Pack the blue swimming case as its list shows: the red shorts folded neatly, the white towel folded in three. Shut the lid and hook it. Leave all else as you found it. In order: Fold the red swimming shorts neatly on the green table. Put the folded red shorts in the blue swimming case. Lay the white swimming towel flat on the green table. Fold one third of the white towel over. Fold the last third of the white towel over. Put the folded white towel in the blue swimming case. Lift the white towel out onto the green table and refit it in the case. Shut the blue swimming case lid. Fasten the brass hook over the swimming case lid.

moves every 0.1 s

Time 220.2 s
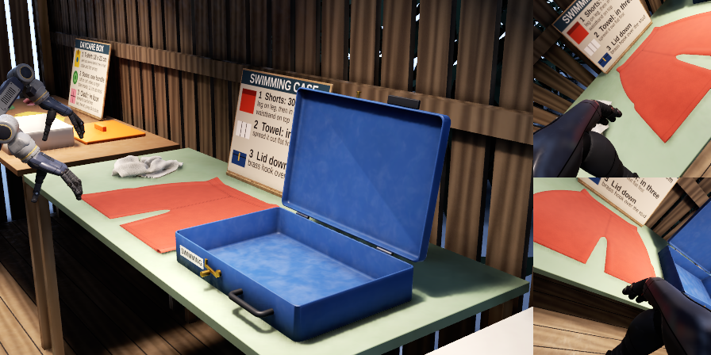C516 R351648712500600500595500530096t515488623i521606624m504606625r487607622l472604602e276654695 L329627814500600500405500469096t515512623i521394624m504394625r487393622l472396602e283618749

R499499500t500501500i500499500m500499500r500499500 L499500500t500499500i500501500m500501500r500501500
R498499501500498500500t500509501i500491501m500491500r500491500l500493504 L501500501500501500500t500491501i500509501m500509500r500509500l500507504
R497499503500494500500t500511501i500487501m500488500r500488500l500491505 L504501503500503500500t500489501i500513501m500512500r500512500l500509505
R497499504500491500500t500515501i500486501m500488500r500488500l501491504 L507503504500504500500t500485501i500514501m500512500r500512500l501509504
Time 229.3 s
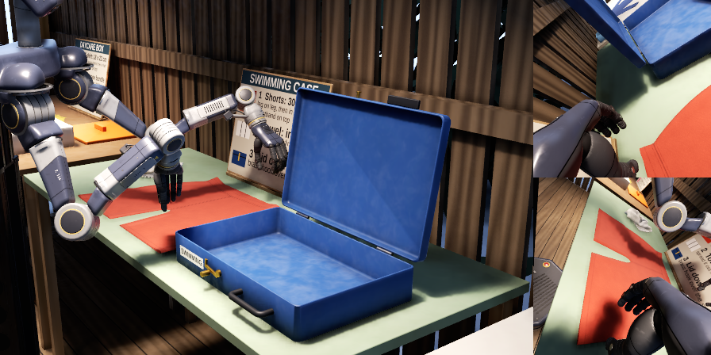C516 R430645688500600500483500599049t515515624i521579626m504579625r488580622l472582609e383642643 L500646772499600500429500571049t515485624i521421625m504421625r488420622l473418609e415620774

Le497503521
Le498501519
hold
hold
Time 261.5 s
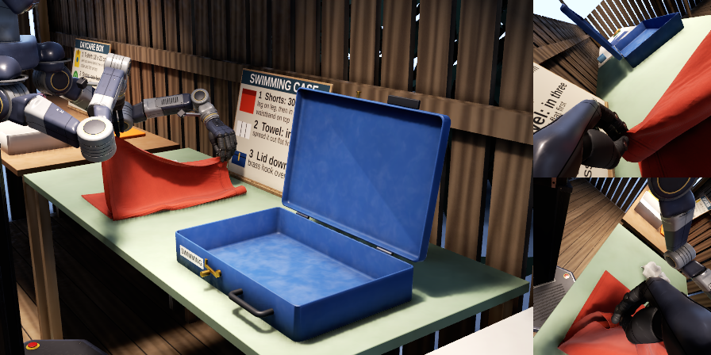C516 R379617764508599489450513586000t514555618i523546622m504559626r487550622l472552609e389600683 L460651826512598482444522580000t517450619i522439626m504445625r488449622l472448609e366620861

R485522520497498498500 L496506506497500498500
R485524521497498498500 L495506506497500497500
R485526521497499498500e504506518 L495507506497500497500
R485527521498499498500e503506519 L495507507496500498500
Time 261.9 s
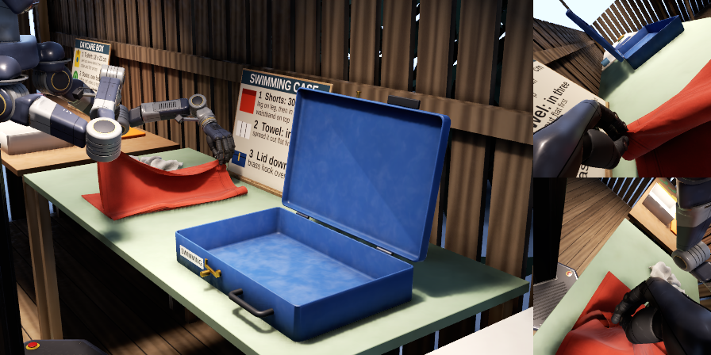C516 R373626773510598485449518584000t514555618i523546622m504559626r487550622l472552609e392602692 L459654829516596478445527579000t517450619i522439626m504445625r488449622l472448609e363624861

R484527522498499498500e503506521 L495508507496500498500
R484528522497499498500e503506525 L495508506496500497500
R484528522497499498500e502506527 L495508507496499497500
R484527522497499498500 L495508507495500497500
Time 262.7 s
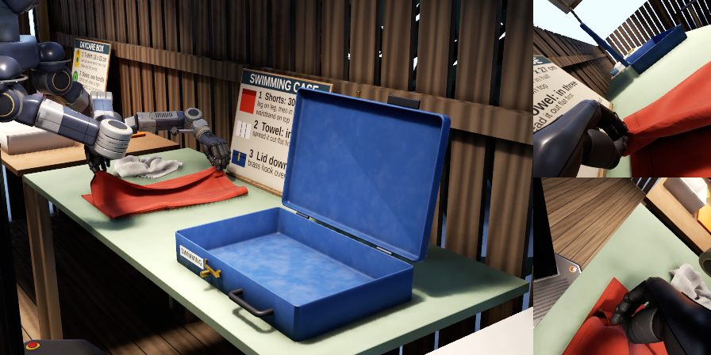C516 R360651793517595475447530579000t514555618i523546622m504559626r487550622l472552609e392608716 L456662835524591466448542574000t517450619i522439626m504445625r488449622l472448609e357630859

R486524519497499498500 L495509506496500497500
R487523518497499498500e494502526 L496509505497500497500
R488520516497499498500 L496508505497500498500
R490519515497499498500 L496507504497500498500
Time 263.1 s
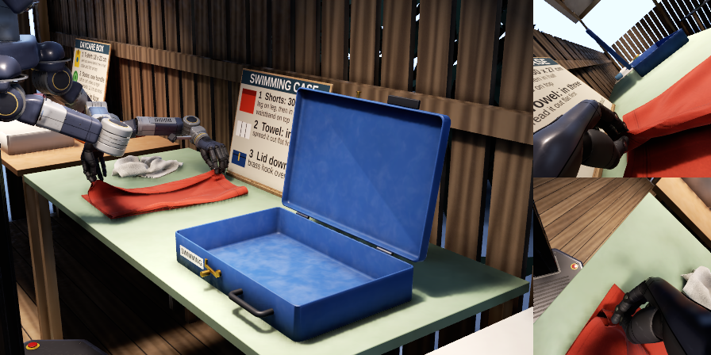C516 R354663802521593470447537576000t514555618i523546622m504559626r487550622l472552609e389609728 L454667838528587460450549571000t517450619i522439626m504445625r488449622l472448609e356631857

R491517513498500498500 L496507504497500498500
R492514510498500498500 L497506503498500498500
R495507505 L498503501499500499500
R498502501
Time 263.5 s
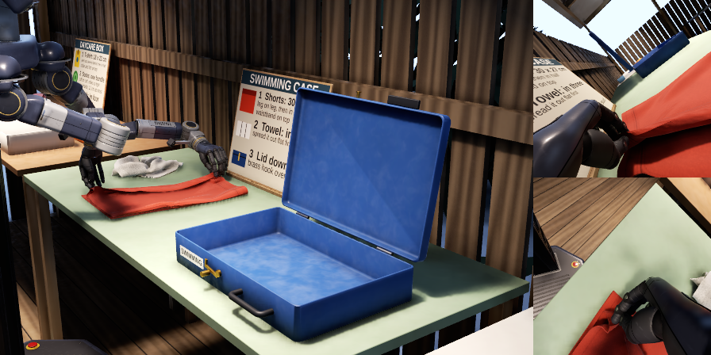C516 R352669807523591466448541575000t514555618i523546622m504559626r487550622l472552609e386611735 L453670840531585457451553569000t517450619i522439626m504445625r488449622l472448609e356632857

hold
L499498499
hold
hold
hold
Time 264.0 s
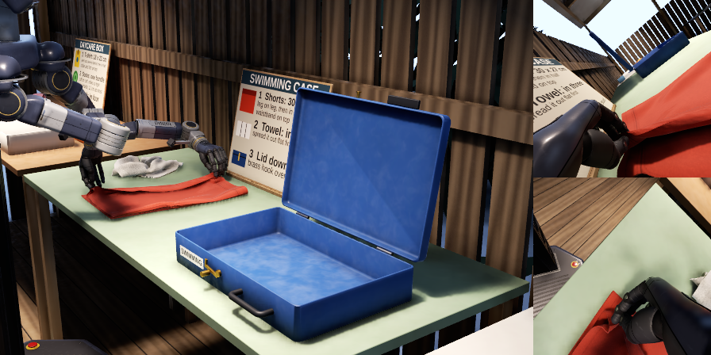C516 R352669807523591467448541575000t514555618i523546622m504559626r487550622l472552609e386611735 L453670840531585457451553569000t517450619i522439626m504445625r488449622l472448609e356632857

R499499499
R498499500
R497501502 L498500501
R496502503499500499500 L497501503499500499500
R495503504498500499500 L496501504498500499500
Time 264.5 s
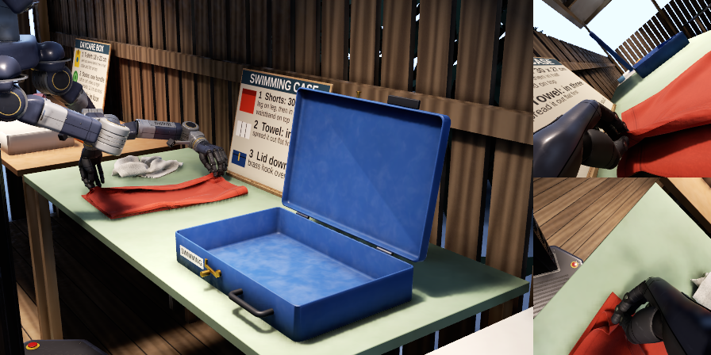C516 R351669808524591466448541575000t514555618i523546622m504559626r487550622l472552609e385611737 L453670841531584456451553569000t517450619i522439626m504445625r488449622l472448609e356632857

R494504505 L496501503498500499500
R494503505499500499500 L497500503
R495502504 L497500502499500499500
hold
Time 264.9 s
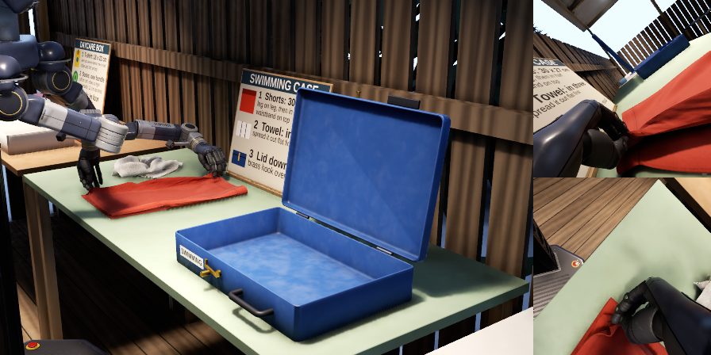C516 R349671810525590464448543574000t514555618i523546622m504559626r487550622l472552609e384611740 L452671842532583454452556568000t517450619i522439626m504445625r488449622l472448609e356632857

hold
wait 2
Rt506521487
Rt505516490i497492495m500487494r500501500l500501500 Lt503479488i498524490m501508495r500499500l500498500
Rt503498500i498502500m500496497r500508501l500507500 Lt500497498i498511495m501500498r500492500l499494500
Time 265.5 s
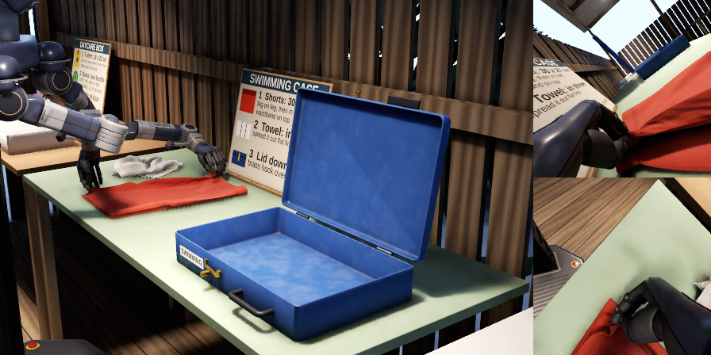C516 R349671810525590464448543574000t513555618i522546622m504560626r487550622l472552609e384611740 L452671842532583454452556568000t516450619i521439626m504445625r488449622l472448609e356632857

Rt502478506i499515503m500504499r500514501l500511500 Lt499516504i500499498m500491500r500489500l500488500
Rt503473506i501519503m501507499r501511500l500513500 Lt500522505i503496499m500489501r500486500l501486500
Rt505470507m501508500r500509499 Lt499525505i502494500m500490501l502492500
Rt503482504i500512502m500504500r500505499l501507500 Lt500514502m500495500l501494500
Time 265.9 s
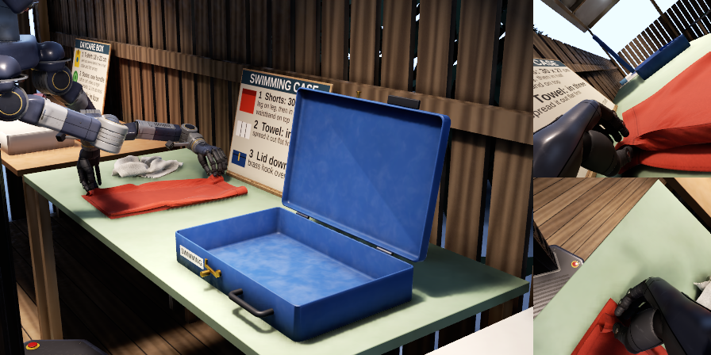C516 R349671810525590464448543574017t515532624i521563625m504565625r488563622l472566609e384611740 L452671842532583454452556568020t515470624i521435625m504435625r488435622l473434609e356632857

Rt500495501 Lt500504501i500498500
Lt500498500
hold
R499499500t500501500 L498499500
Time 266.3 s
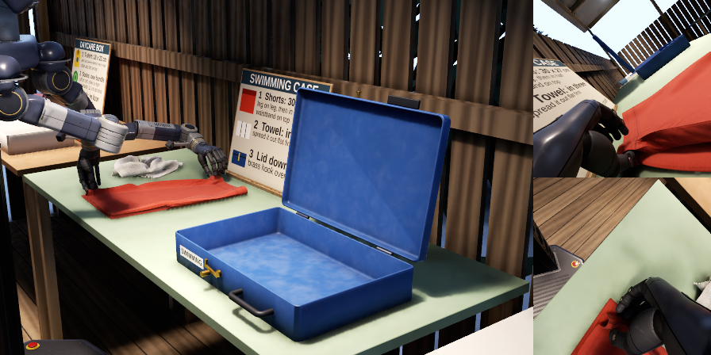C516 R349671810525590464448543574025t515527625i521566625m504567625r487567621l473569609e384611740 L452671842532583454452556568025t515473624i521433625m504433625r488434622l473431609e356632857

L498498501
R498499500 L498498501m500501500
R498499500 L498498500
R498499501 L497498500
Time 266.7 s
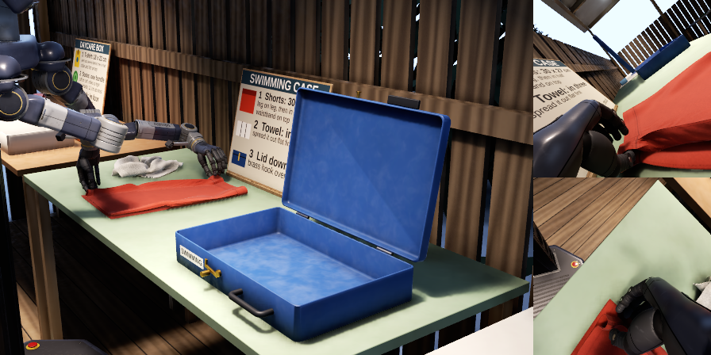C516 R349671811525590464448543574024t515527625i521566625m504567625r487567621l473569609e383611741 L451670843532583454452556568024t515473624i521433625m504434625r488434622l473431609e356632857

R497500502 L497498502
R496500503 L496499503
R495500506 L495498505
R493500508 L493498507
